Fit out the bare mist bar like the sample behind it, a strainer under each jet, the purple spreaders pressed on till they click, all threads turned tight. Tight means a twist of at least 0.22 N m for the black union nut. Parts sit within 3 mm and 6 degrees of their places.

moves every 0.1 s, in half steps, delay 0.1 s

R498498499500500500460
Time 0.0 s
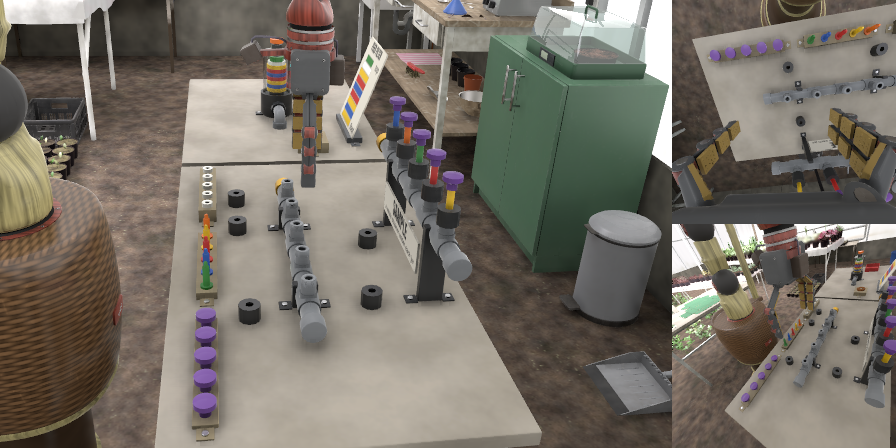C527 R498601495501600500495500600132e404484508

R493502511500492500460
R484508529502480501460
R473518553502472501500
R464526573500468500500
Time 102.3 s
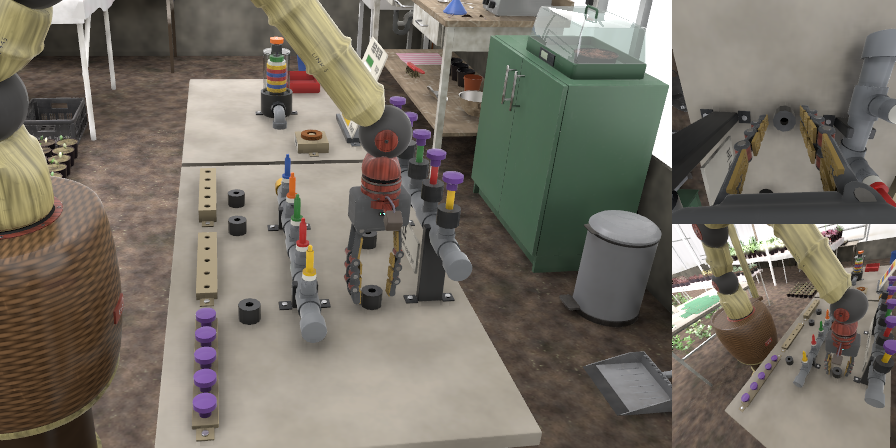C527 R526663512500600500403500476052e451519512

R498504499
hold
hold
R499498498
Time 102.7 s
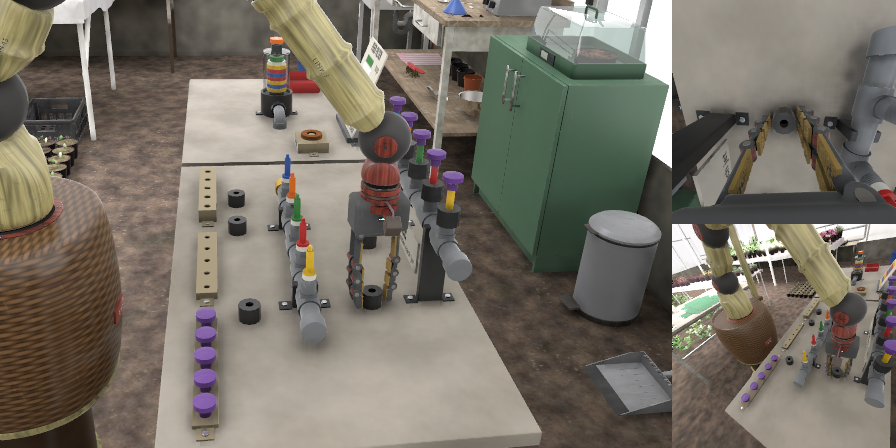C527 R526665512500600500403500476039e452520512

hold
hold
hold
R498490499500500500490
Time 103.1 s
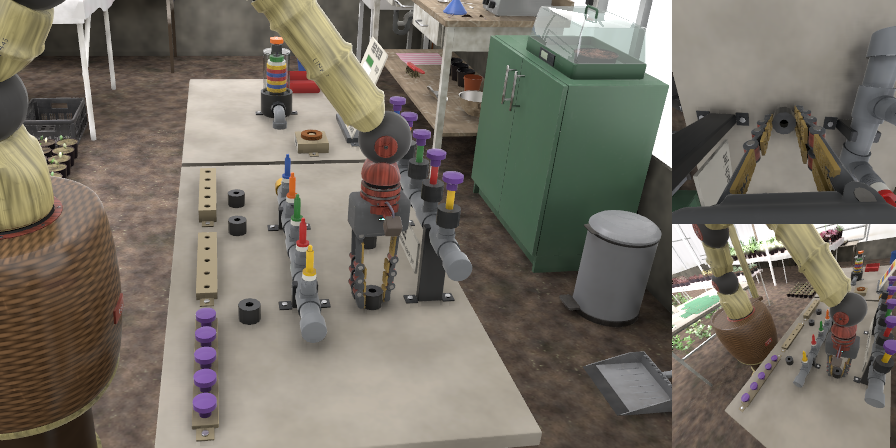C527 R526665512500600500403500476035e452520512

R498480499500498500500
R498464499500488500500
R496452501502476501500
R490432506502466501500
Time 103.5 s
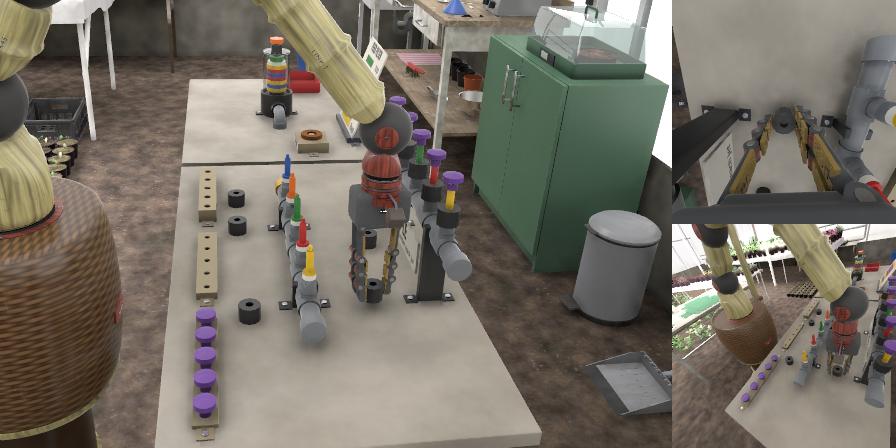C527 R526660512500600500405500470035e451518512

R482414514500460500500
R468410527500456500500
R454416541499456502500
R442430553499456502500
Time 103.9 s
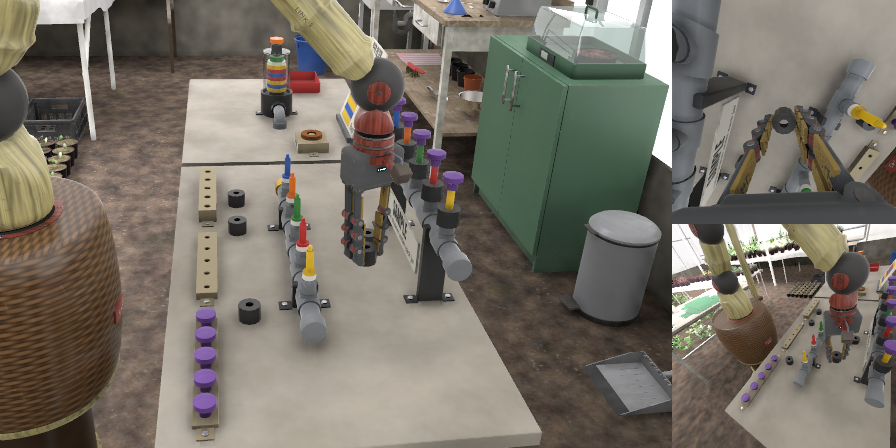C527 R521643516501600500418500443035e441508514

R434442561501456502500
R429452564501456502500
R429454564502458501500
R432460560502458501500
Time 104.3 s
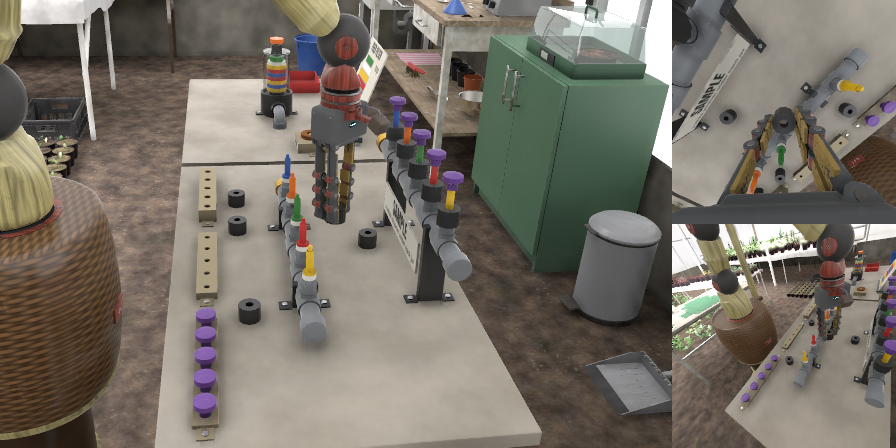C527 R507631529500600499441500419035e427497519

R438464554501456502500
R448474546501456502500
R456484540501458502500
R465496530501462502500
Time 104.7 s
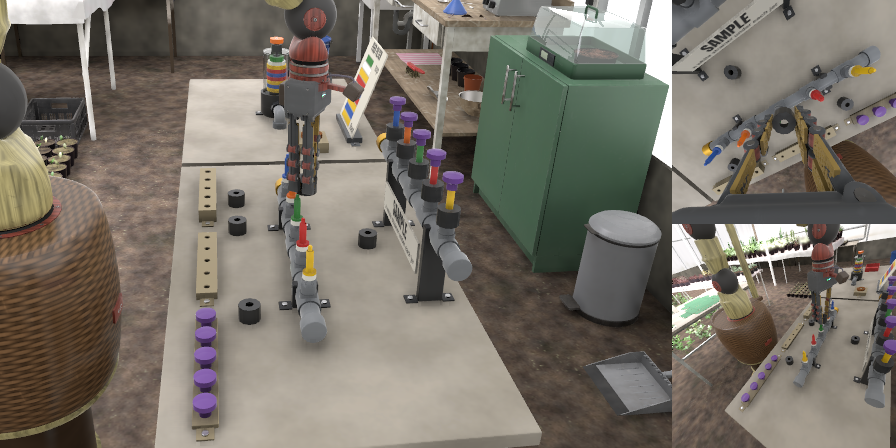C527 R495625541500600500469500405035e414491522

R476504520502468501500
R485508510502480501500
R493506502502490501500
hold
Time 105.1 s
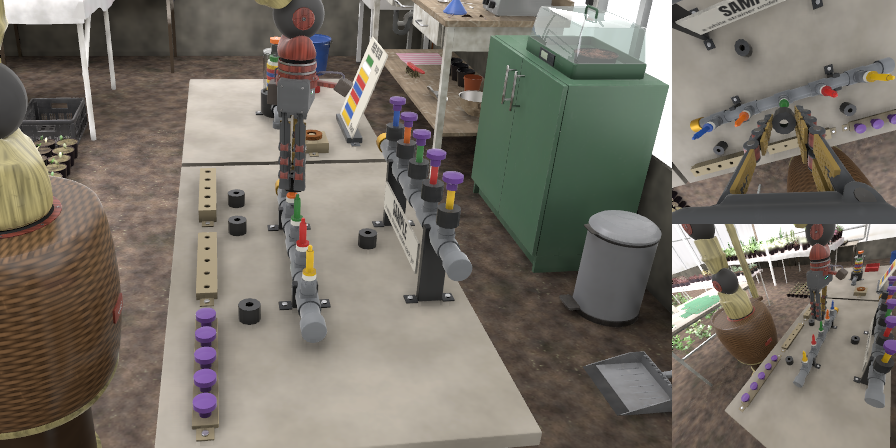C527 R491626545500600500489500401035e412491524

hold
hold
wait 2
R503498497
R505500495
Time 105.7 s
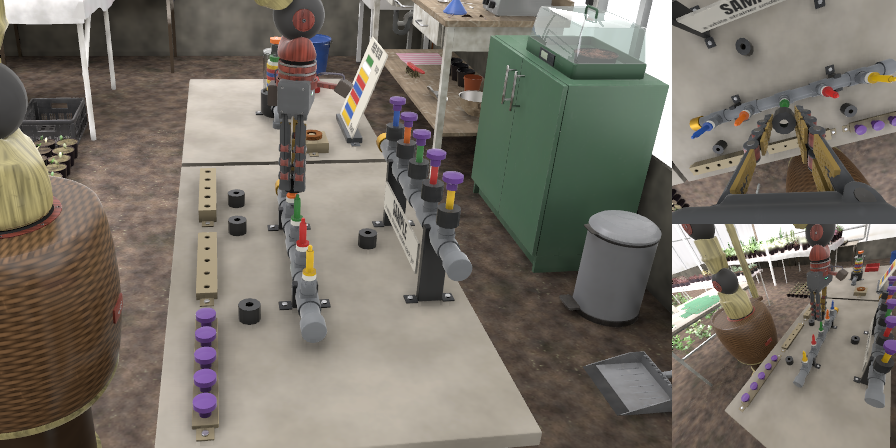C527 R491626545500600500490500401035e412491524

R505504495
R503510497
R499520498
R497528497
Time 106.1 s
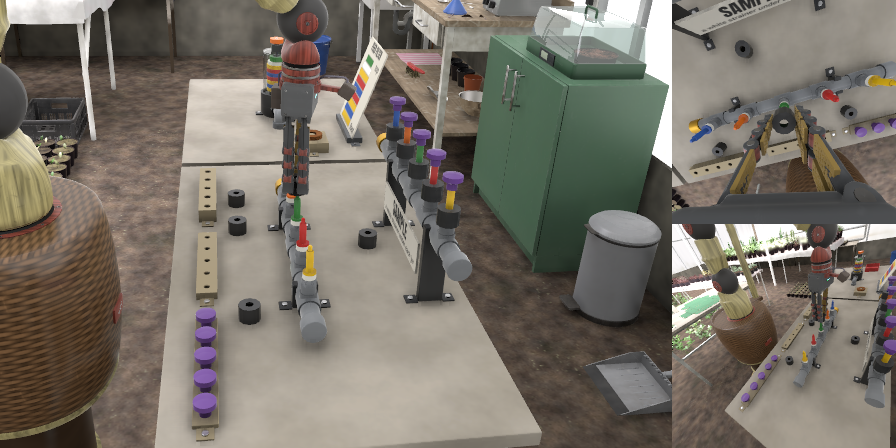C527 R492628545499600500490500401035e414492524

R499532498499500498500
R499532498
R497532497
R497530497
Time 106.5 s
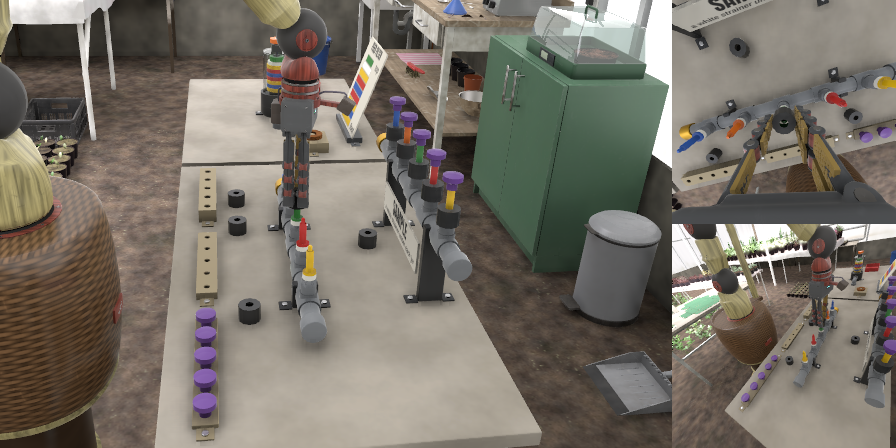C527 R492635545500600500490500401035e418494525

R499526498
R498522499
R496518499
R497514497
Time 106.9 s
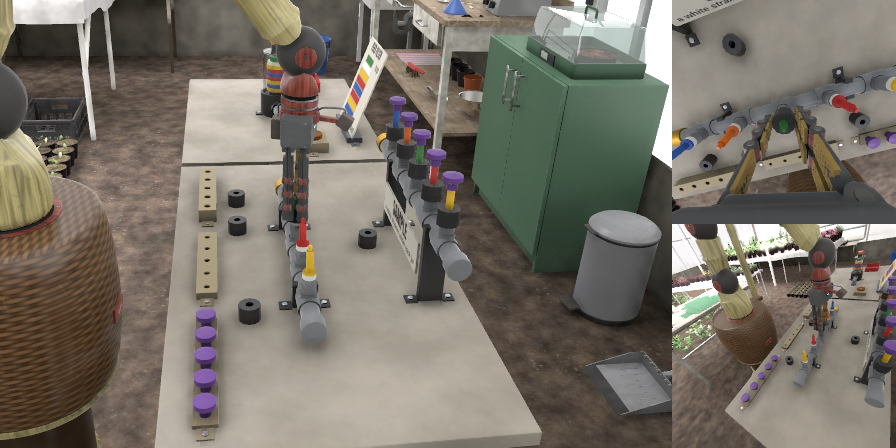C527 R492642545500600500490500401035e421497526

R499508498
R499506498
hold
hold
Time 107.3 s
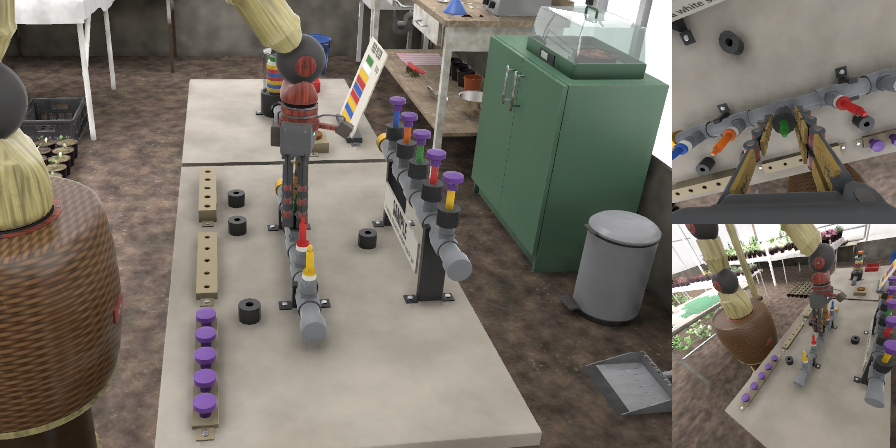C527 R492645545500600500490500401035e423498527

R499498498500546500500
R499498498500590500500
R499498498500610500500
R499498498500612500500
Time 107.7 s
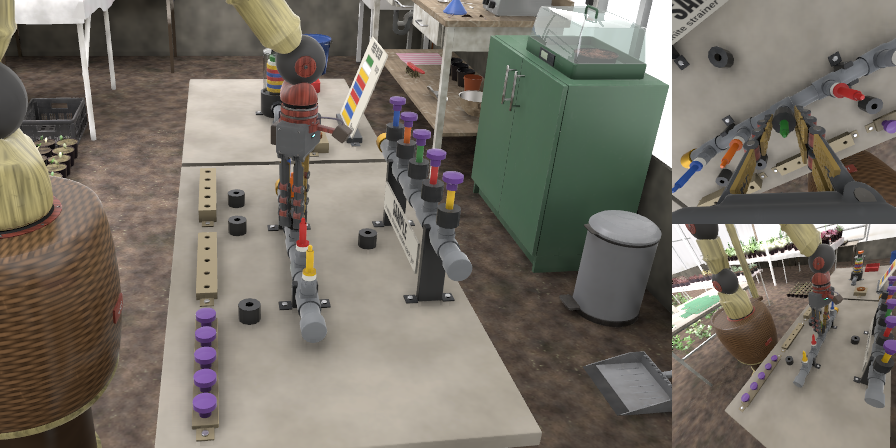C527 R492645545500600500459500409035e423498527

R499498498500610500500
R499498498498610499500
R499498498498610499500
R499498498500610500500
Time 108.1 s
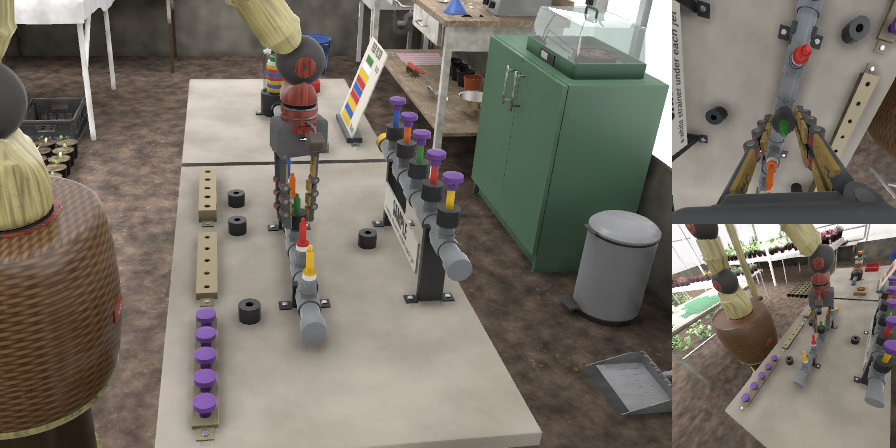C527 R492645545500600500405500468035e423498526

R499498498500610500500
R499498498498610501500
R499498498499610502500
R499498498500610500500
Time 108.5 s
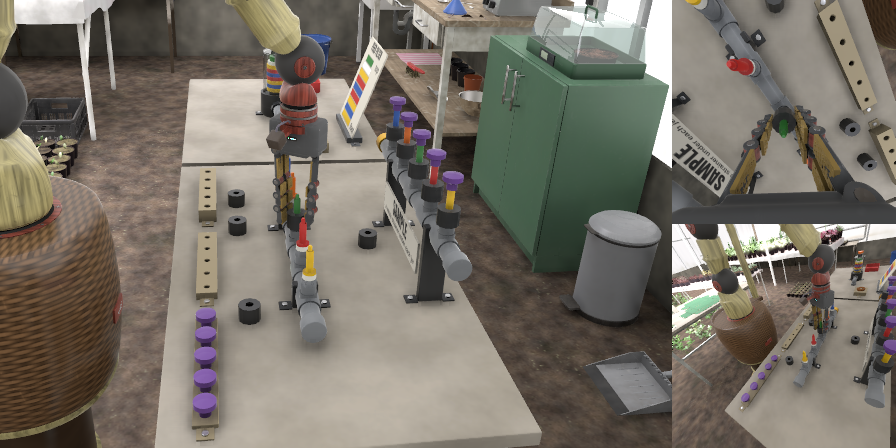C527 R492645545500600500412500547035e423498527

R499498498498610499500
R499498498500610500500
R499498498500610500500
R499498498498610499500
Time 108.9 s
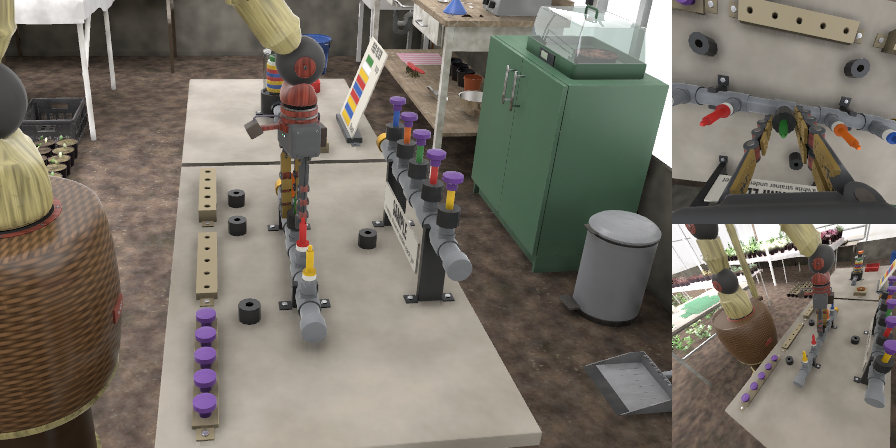C527 R492645545500600500474500597035e423498526

R499498498498610499500
R499498498498612501500
R499498498498610501500
R499498498498610501500
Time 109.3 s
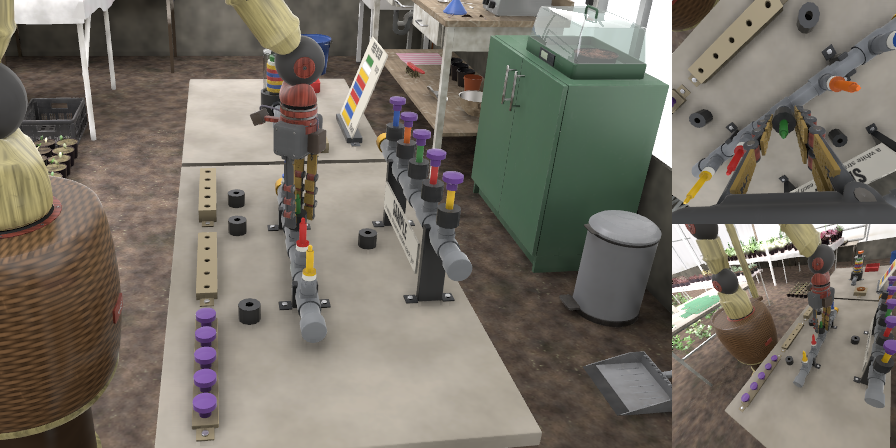C527 R492645545500600501553499585035e423498526

R499498498498610501500
R499498498498610501500
R499498498498610501500
R499498498499610502500
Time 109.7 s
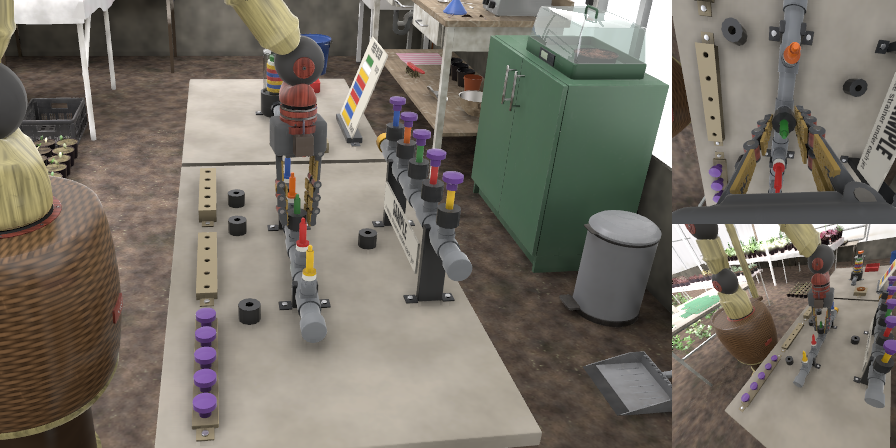C527 R492645545501600500598499519035e423498526

R499498498499610502500
R499498498499610502511
R499498498499610502500
R499498498499604502500
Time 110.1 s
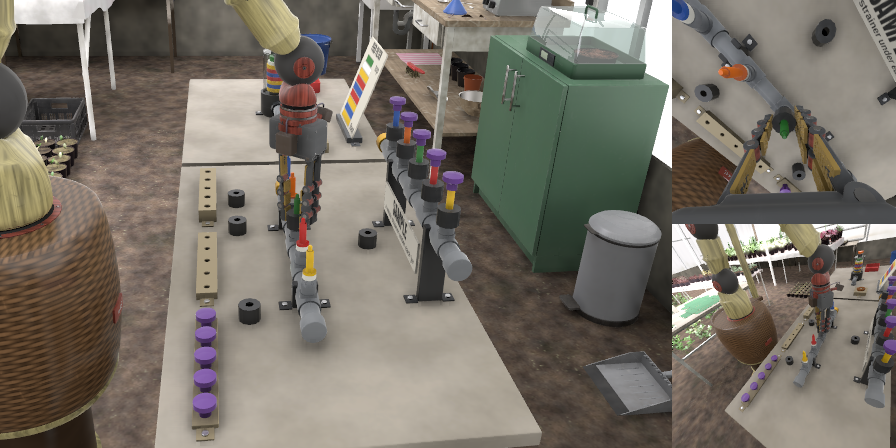C527 R492645545501600500581499442035e423498527

R499498498499566502500
hold
R496496499500504500500
hold
